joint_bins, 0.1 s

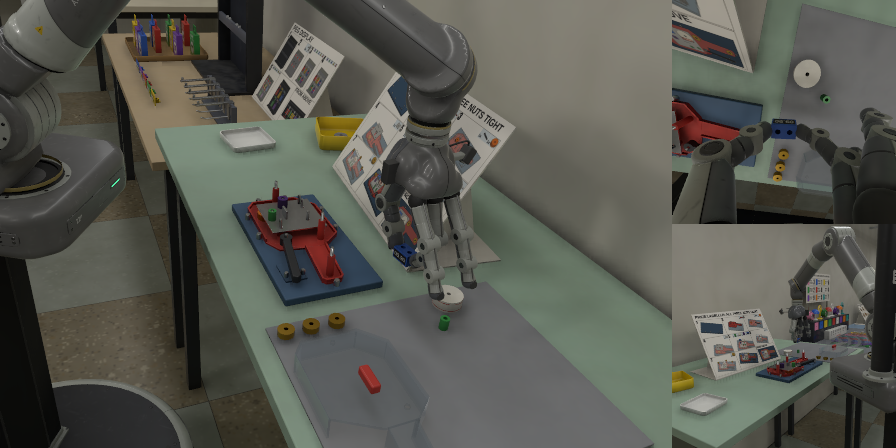R joints -6 33 -8 86 -14 71 28, 667 3 971, 0 0 -100, 63 -78 0, 29, tips 0 -28 175, 30 105 171, 0 25 178, -30 105 172. Torso joints 719. Base. Camera 608 -770 1450, -6 86 -51, 99 12 9

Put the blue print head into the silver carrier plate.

121 120 128 140 129 122 137 24 128 128 128 128 128 128 128 128 128 128 128 128 128 128 128 128
